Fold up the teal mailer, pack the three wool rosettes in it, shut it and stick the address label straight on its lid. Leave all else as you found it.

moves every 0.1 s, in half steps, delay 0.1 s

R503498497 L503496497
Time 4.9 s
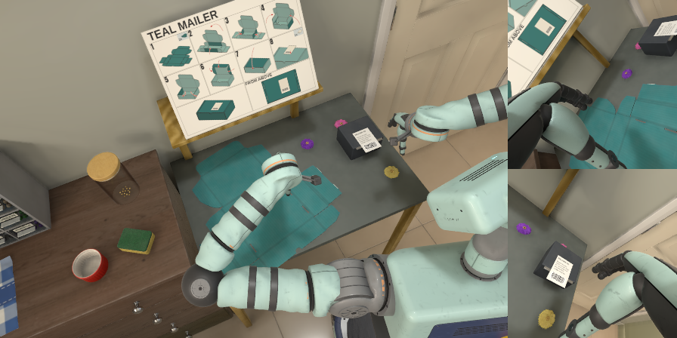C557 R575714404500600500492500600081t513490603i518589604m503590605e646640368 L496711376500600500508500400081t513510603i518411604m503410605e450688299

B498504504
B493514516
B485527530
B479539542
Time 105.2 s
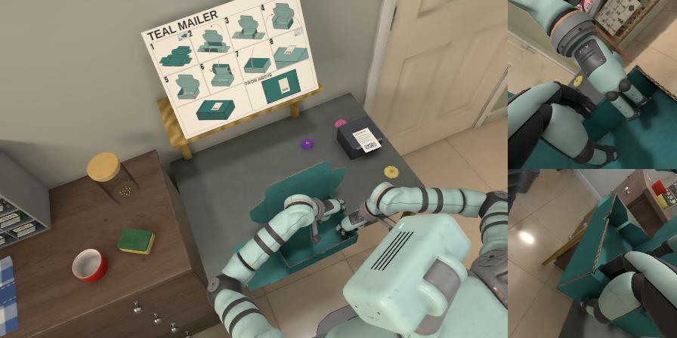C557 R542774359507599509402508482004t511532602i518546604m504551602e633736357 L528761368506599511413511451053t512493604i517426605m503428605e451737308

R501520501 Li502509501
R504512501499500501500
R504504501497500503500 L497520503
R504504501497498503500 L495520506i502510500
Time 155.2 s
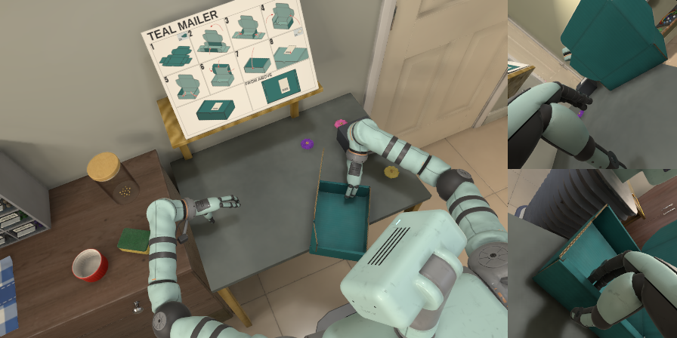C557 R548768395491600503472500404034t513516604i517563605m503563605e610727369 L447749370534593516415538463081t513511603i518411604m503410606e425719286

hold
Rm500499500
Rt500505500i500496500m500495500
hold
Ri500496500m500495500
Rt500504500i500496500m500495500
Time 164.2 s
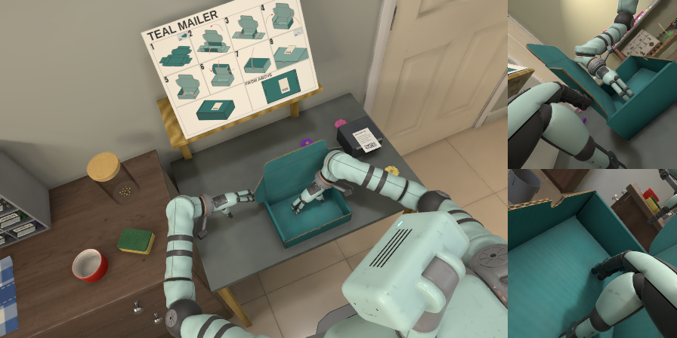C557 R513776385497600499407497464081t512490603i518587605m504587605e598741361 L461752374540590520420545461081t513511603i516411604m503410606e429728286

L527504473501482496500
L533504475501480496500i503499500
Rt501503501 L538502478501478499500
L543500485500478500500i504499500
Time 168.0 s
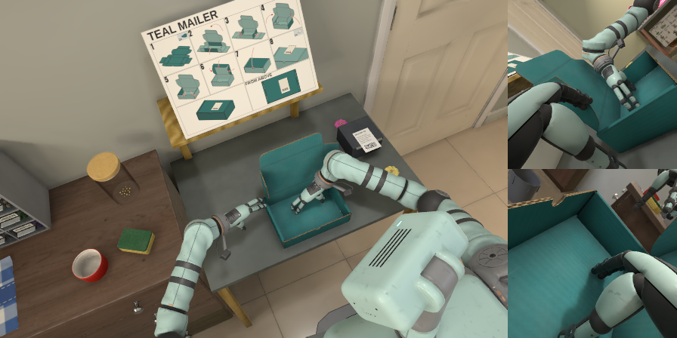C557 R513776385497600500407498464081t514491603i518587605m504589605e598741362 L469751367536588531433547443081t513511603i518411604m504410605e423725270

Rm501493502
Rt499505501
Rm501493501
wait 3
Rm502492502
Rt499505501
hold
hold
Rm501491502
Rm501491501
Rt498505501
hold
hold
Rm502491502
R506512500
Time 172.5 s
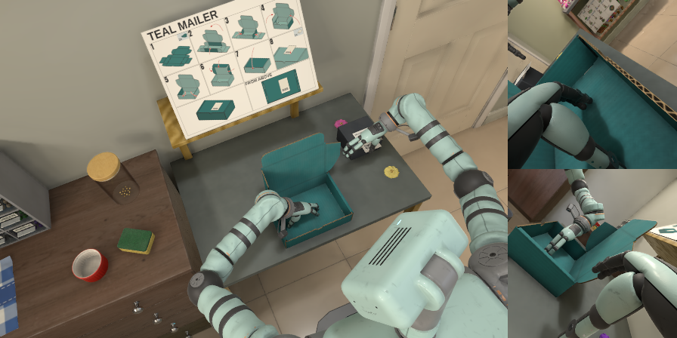C557 R555748416465593487413463468081t513489603i518589604m504590606e620726367 L507776373503600502409503459081t512511603i518411604m503410605e442727306

hold
hold
hold
Lt501498501
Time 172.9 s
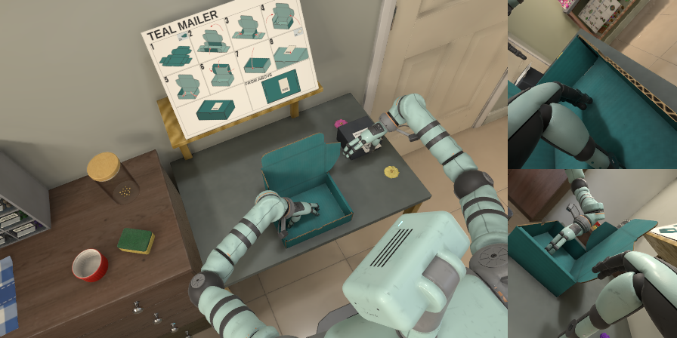C557 R555748416466593487413463468081t513489603i518589604m504590606e620726368 L507776373503600502409503459081t512512603i518411604m504410604e442727306

R499498501
Lm500501502
R497498500
Lt501498501
hold
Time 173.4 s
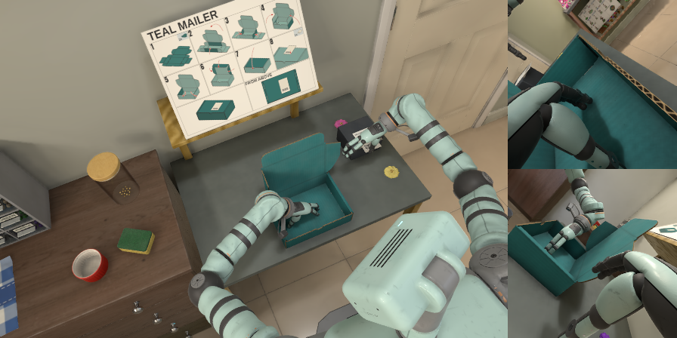C557 R555748417466593487413463468081t513489603i518589604m504590606e619726368 L507776373503600502409504459081t513511603i518411604m504410605e442727306

hold
R495498514499508501500 Lt501497501
R489500528500514503500
R486500531500516503500 Lm499501502
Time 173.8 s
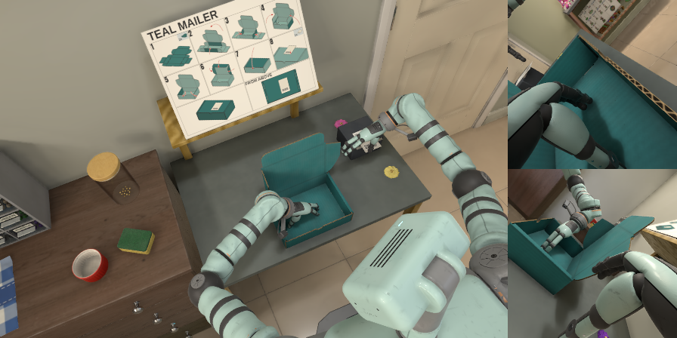C557 R554748420464593489411462473081t513489603i518589604m504590606e618726368 L507776373503600502409504459081t513511603i518411604m504410605e442727306

R485500526500514503500
R475500507
R467500489500498500500 Lm499501501
R472502483500492500500
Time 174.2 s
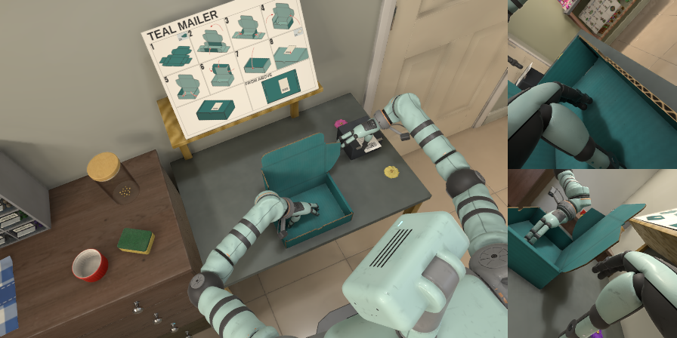C557 R548749422462592490411461477081t513489603i518589604m504590606e614726369 L507776373503600503409504460081t513511603i518411604m504410606e442727306

R485500484500490500500
R500500482499484501500
R510502477499480504500
R514506469497488506500
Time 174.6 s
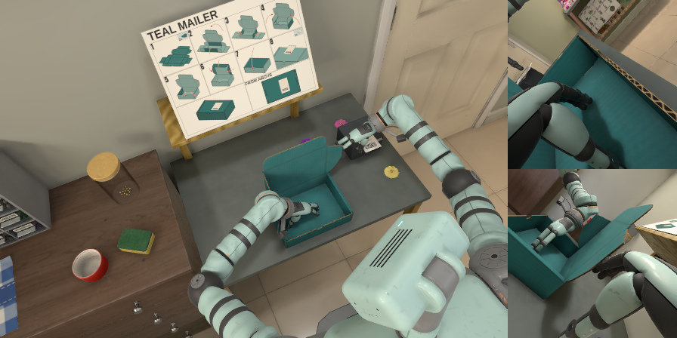C557 R547750417462591486414460468081t513489603i518589604m504590606e613727369 L507776373503600502409504460081t513511603i518411604m504410605e442727306

R515508462497500506500 Lt501497501
R510512456498514509500 Lm499502501
R506514449498524509500 Lt502497501
R497508446499528504500
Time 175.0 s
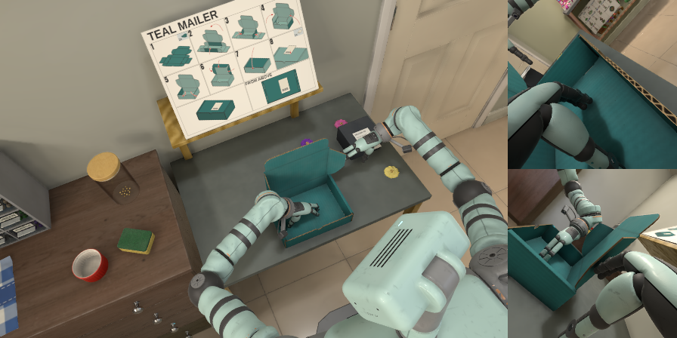C557 R549752408456589488414454477081t513489603i515589604m504590606e624737361 L507776373503600502408504460081t512511603i518411604m504410605e442727306

R486500447499530501500 Lt503496501
R479498454499526501500i504501500
R477496463500522500500 Lm498502501
R485496478500512500500i504501500
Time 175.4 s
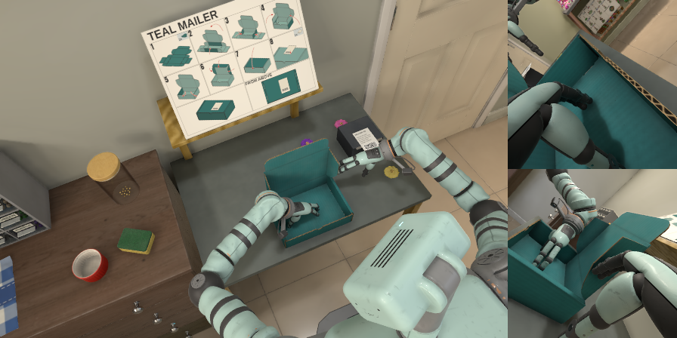C557 R546752399454589498411454495081t513489603i517587605m504590606e632744352 L507776373503600502408504460081t512511603i518411604m504410605e442727306

Ri503500500
Ri502499500
Ri500499500 Lt504495502
Ri500499500
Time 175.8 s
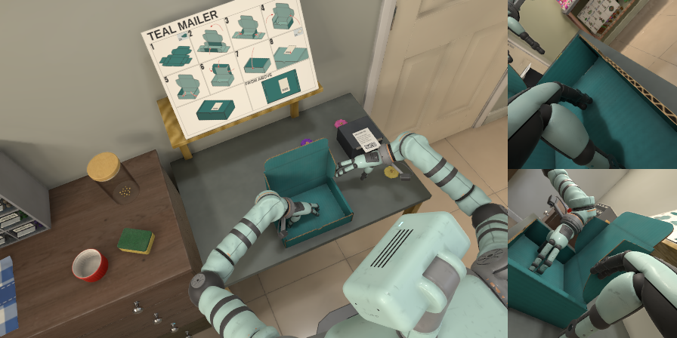C557 R545752398454589498411454496081t513489603i520585605m504589606e633744351 L507776373503600502408503460081t512511603i518411604m504410605e442727306

Ri499498501 Lt504494502m498503502
Ri499497501
Ri498498501 Lt504494501
Ri499504499
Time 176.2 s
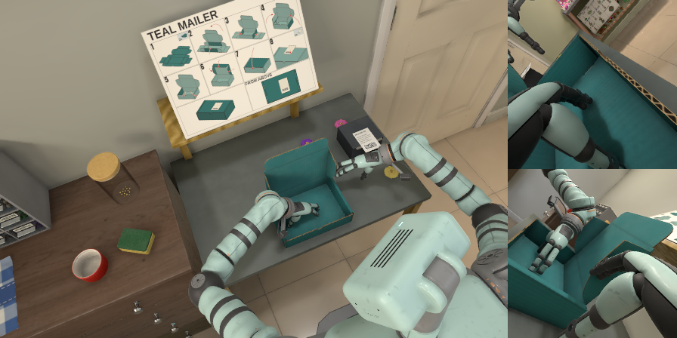C557 R545752398454589498412454496081t513489603i518582606m503589606e633744351 L507776373503600502408503460081t512511603i518411604m504410605e442727306

R494498497500504500500i499506498m500502499 Lt504493502
R481496494500516500500i500506498 Lt504493502m497504502
R468492490501528499500i500506498
R456490490501538499500i500506498
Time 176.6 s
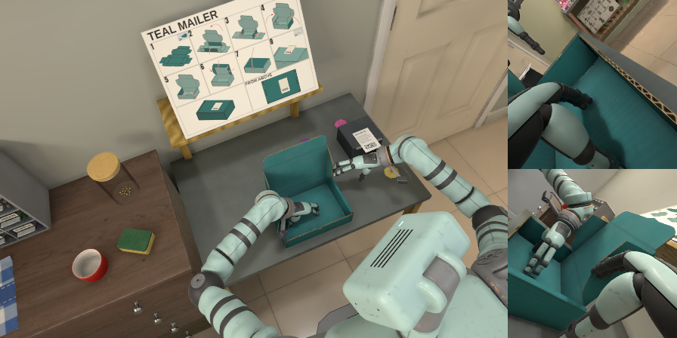C557 R542751397454589504411454507081t513489603i518586605m503589605e633745350 L507776373503600502408503460081t513510603i518411604m503409605e442727306

R446492495500544500500e472526489 Lt504494501
R438496509501548501500i500504498m501502500e447536490 Lt504495500
R440500519501546501500m501503500 Lt504496500m499505501
R458502517501532501500i500500501
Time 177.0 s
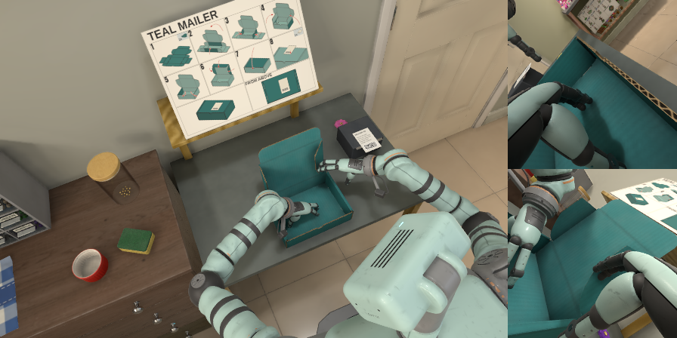C557 R530750399458589519419454537081t513489603i518591603m504587605e624752348 L507776373502600502408503460081t513509603i518411604m501408605e442727306

R478502510500518500500i500498501 Lt505498501m501506501
R490500505m500506499 Lt501500501i500501500m502504500
Lt500493502i499506502m502506501
R503500500501498499500m499506499 Lt500484503i499511503m502508502
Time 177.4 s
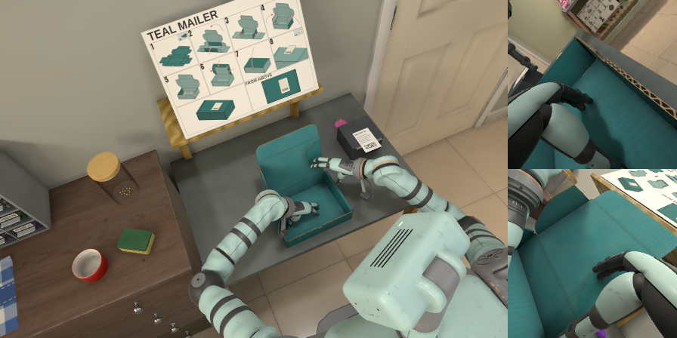C557 R527751400459588523423453543081t513489603i518589604m505587605e619754347 L507776374502600502409503459081t513511603i518413605m501410604e442727307

R514498491501490499500m499507499 Lt500477504i499514503m502509502
R537498474500472500500 Lt500480504i500509502m502508502
R556498470499456499500 Lt500487503i500502500m502506501
R562498494499450499500m499502500e560452516 Lt500493502i500499500m502503501
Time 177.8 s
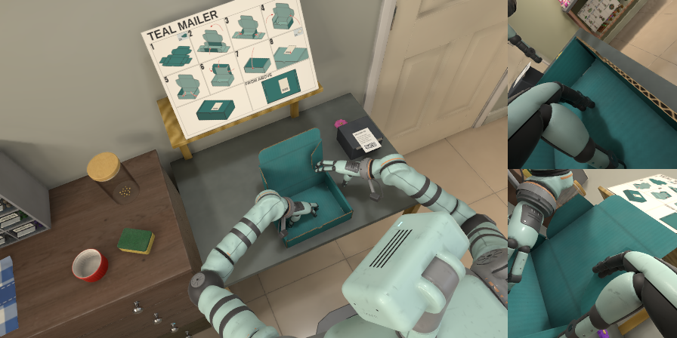C557 R534751395456589515416454527081t513489603i518589604m504593605e630749348 L507776373502600502409502459079t513507604i517418606m502411605e442727307

R559498518499450499500e531458522 Lt500496501i500497499m501501501
R557498529499452499500m499499500 Lt500498501i500497499
R553498528499460501500m500497500 Lt500499500i500497499m501500501
R540496512499478501500m501496500 Lt500499500i500495499
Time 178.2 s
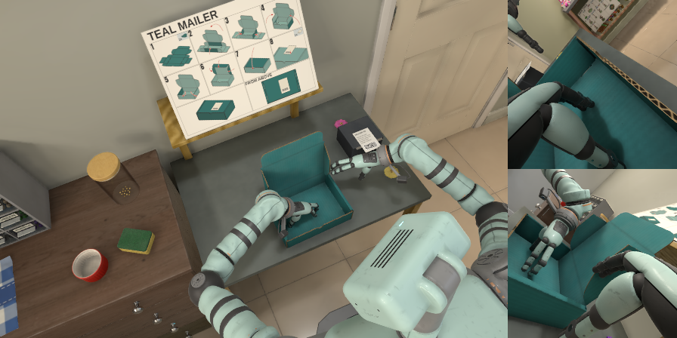C557 R546751400454589499412453497081t513489603i518589604m503593605e635741352 L507776373502600502409503459081t512508604i517418606m503411605e442727306

R525498496 L498516496t501500500
R511498494 Li500495499m500500501
R503498497
Lt501500500
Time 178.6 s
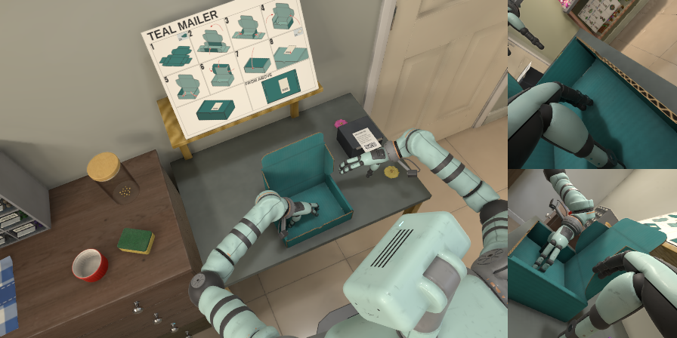C557 R550750399454588497412453495081t513489603i518589604m504590605e637740352 L507776373502600502409503459081t512509604i517413605m503411605e442727306

Lt501500500
hold
R500498500t500501500i500497501m500498500
R511490494t499506501i500488501m500492500
R526478486t499512501i500484501m500487500
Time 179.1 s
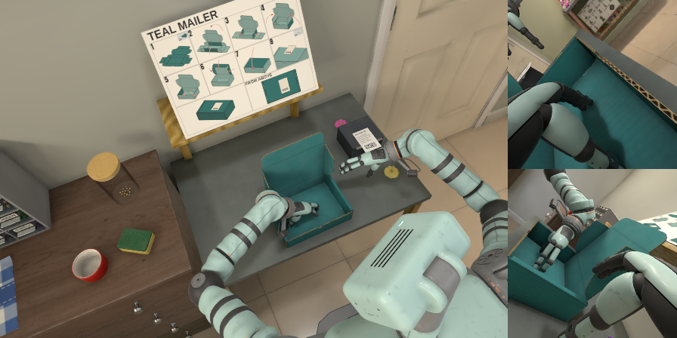C557 R551750398454589497412454495081t513492604i518585605m504587605e638740351 L507776373502600502409503459081t512510603i517414605m503411605e442727306

R527464484501500501500t500515501i500486501m500487501
R519454488501502501500t500513500i500488500m500487500
R500444492502512504500t500511500i500495500m500488500 Lt501500500
R481436491502526507500t500505500i500495500m500495500
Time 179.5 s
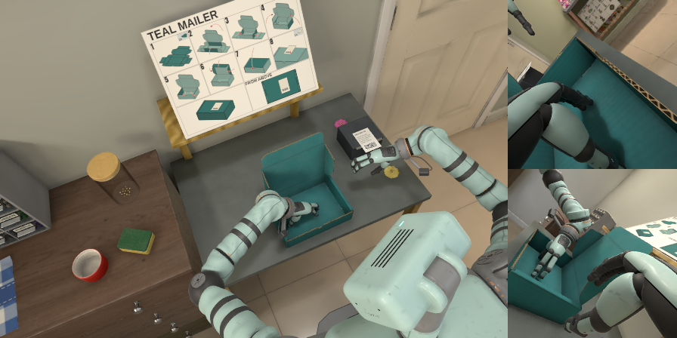C557 R555740396452588500412452498049t513508605i518568605m504570605e644736350 L507776373502600502409503459081t512510603i517414605m503411605e442727306

R465430491505538510500t500505500m500496500
R454428488508548512500t500505500i500496500m500499500e504492504
R445428486508556515500t500499500i500499500e485504511
R441430485509558516500t500502500i500498500m500499500e452524521
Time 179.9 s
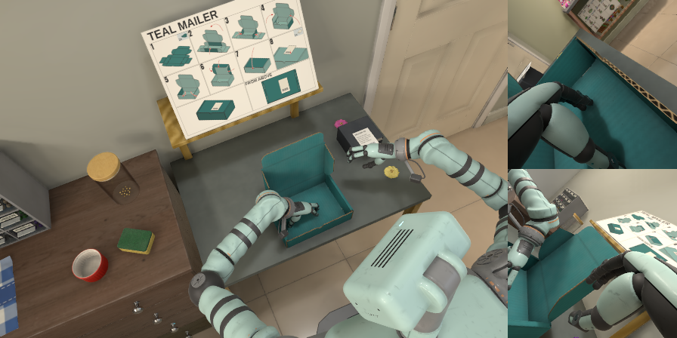C557 R546725394449583522421445526041t513512605i518565605m504567605e644734351 L507776373502600502409503459081t512510603i517414605m503411605e442727306

R438438488509556516500t500501500i500501500e415540526
R439446494509556516500t500501500e387546528
R433456500508554515500
R426466501506552514500
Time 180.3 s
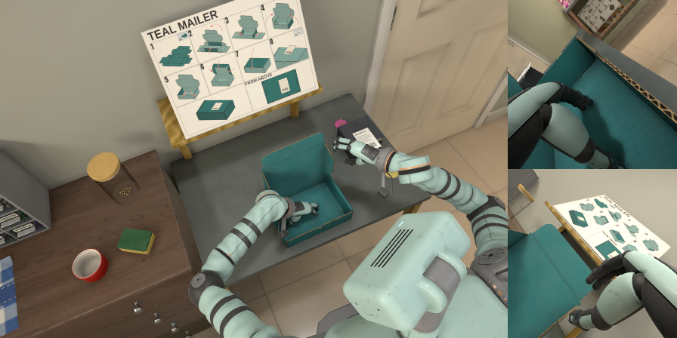C557 R532713393454575548444434550041t513513605i518566605m504566605e621743357 L507776373502600502409503459081t512510603i517413605m503411605e442727306

R430478512508548512500
R438490528509542511500
R449502543510532509500
R461514556512524505500e469492505
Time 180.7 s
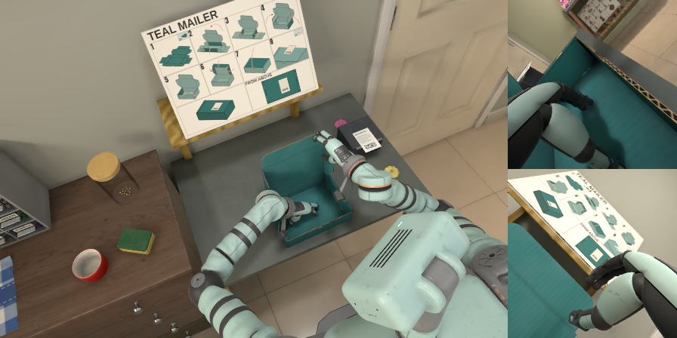C557 R519709399465567565469426560041t513513605i518566605m504566605e597746357 L507776373502600502409503459081t512509603i517413605m503411605e442727307

R474528550510516504500e493494505
R486540531507510501500e505506497
R495540517507506501500
R498532509510504504500
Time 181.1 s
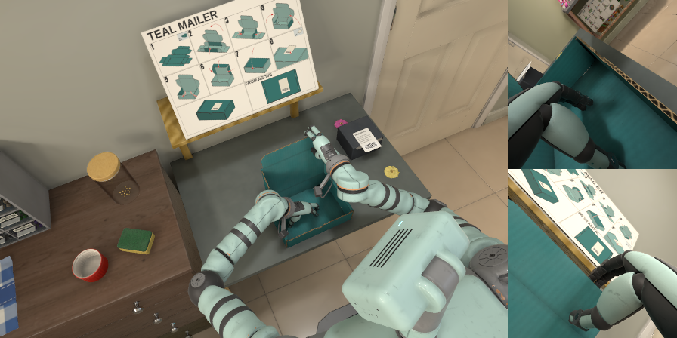C557 R515716407470562573476421557041t513513605i518566605m504566605e597747357 L507776373502600502409503459081t512509603i517413605m503411605e442727306

R500522503517502508500
R503514500526502510500
R501508499536500514500i500499500
R501508499542500516500i500497500e528508493
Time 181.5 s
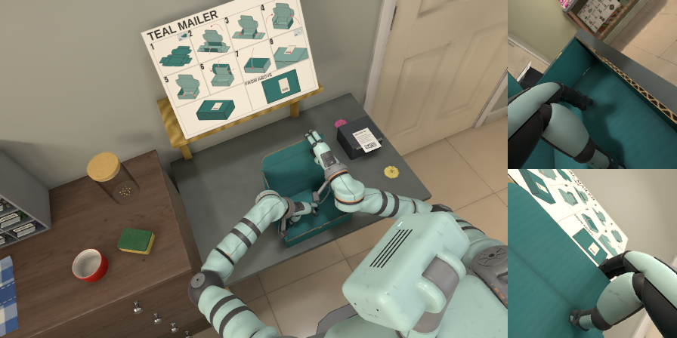C557 R515719407466544583483410540042t513513605i518568605m504566605e602750354 L507776373502600502409503459081t512509603i517413605m503410605e442727306

R501508499545500519500i500499500e522506493
R500510500549500520500t500505500i500496500m500499500e512508492
R501514496540498515500t501511498i500492499m500497499
R505518488525498509500t501518497i499487499m500495499
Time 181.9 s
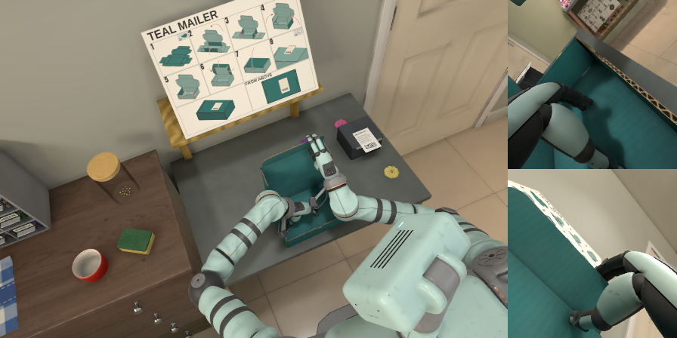C557 R515719406462510592496401509041t512514604i518570605m504565605e605751352 L507776373502600502409503459081t512509603i517413605m503411605e442727306

R508524483512500505500t501517497m500495499
R509530481t500506499i500489499m500498500
R509534481491500495500t499486502i500496500m499503501
R510532480480500490500i500497500m499505501
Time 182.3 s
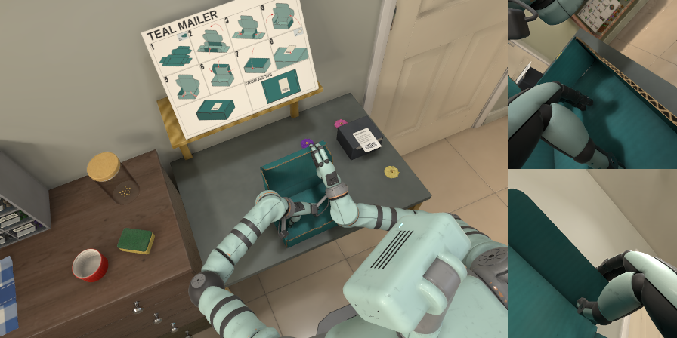C557 R517724401462507592497400507028t513525603i518567605m504564605e608754349 L507776373502600502409503459081t512509603i517413605m502411605e442727306

R508522485481502491500
hold
Ri501494500
Rm500496499
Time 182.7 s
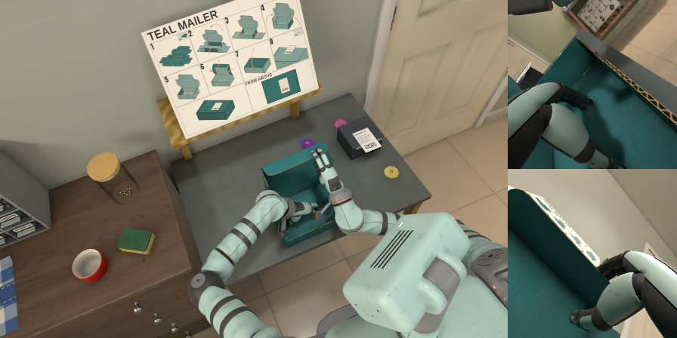C557 R518727399463516591493401514044t512513604i518569605m503570606e609756346 L507776373502600502409503459081t512509603i517413605m503411605e442727307

R500498500500500500500i500492500m500495499 L500498500500500500500
hold
Ri500492500m501495499 L500500500
R500502500i500492500m501495500
Rm501495500
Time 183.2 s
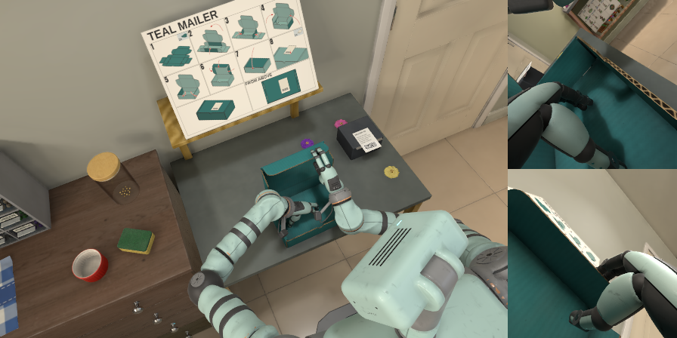C557 R518726399462515591494401514042t512513604i518567606m503567605e609756347 L507776374502600502409503459081t513509603i517413605m503410605e442727306

R500506503m500495500 L500504497
R502512504496500499500m500495499 L498514496497500500500
R503516503491500498500i500493499 L498518496
R504518501483502492500 L498518496
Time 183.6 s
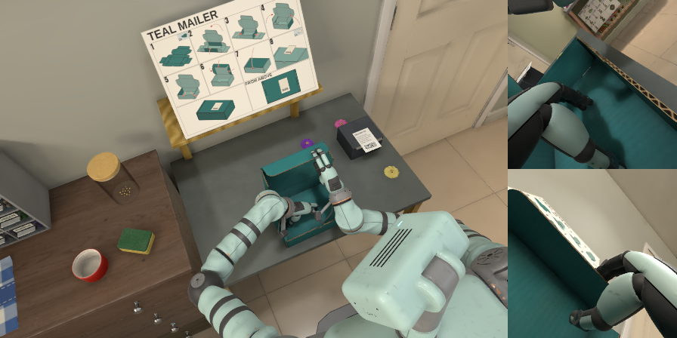C557 R518727399462516591493401515041t512513604i518566606m504566606e610756346 L507776373502600502409503459081t512509603i517413605m502410605e442727306

R503518500474502490500
R503516500468502488500 L497518497
R503514500465502485500e493504496
R503512500467500486500m499496499e490500502
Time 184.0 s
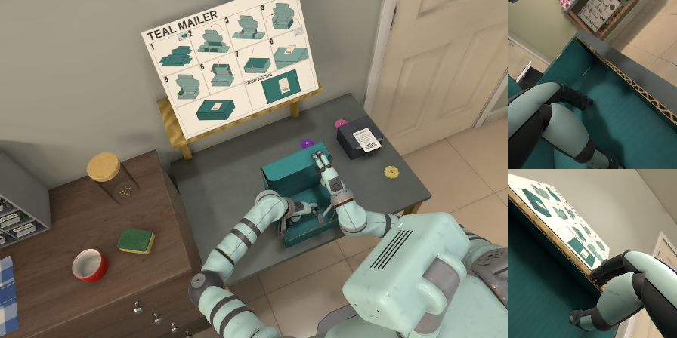C557 R519731398465536586486407533040t512513604i518565605m504566605e609758344 L507776373502600502409503459081t512509603i517413605m502410605e442727307

R501510501474500490500
R500508503487500494500
R500502500493500496500i499496499
R504498496493500496500
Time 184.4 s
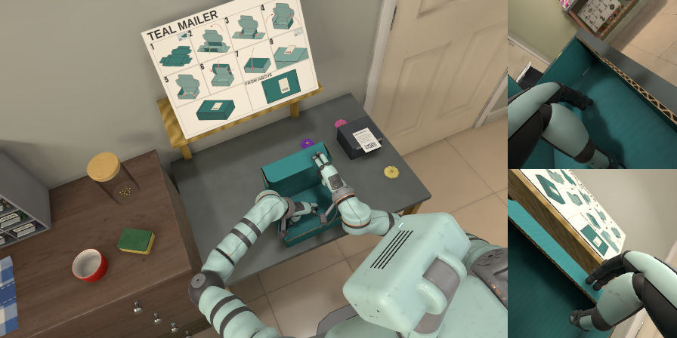C557 R519732397467550580481413546039t512513604i518564605m503565605e607758344 L507776373502600502409503459081t512509603i517413605m502410605e442727307

R506488490488502495500i500497500
R508472483483502492500i500499500
R508458483478500491500
R505446488475500491500i500501500m501499500
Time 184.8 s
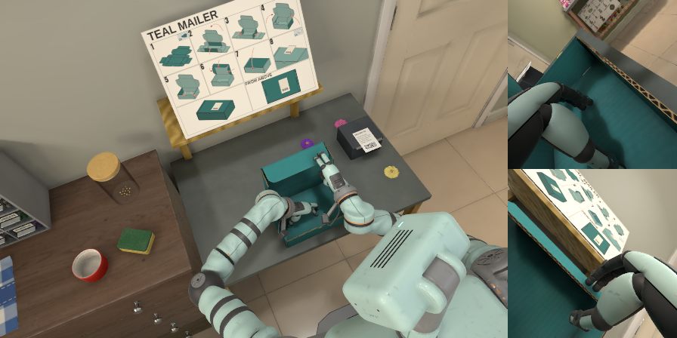C557 R521728394470559575478419554037t512513604i518562605m503563605e602759343 L507776373502600502409503459081t512509603i517413605m503410605e442727307

R509448490472496489500m501502500e441488509
R523464486469482483500i500503500m500503501
R539478481469470481500
R546486479469466483500
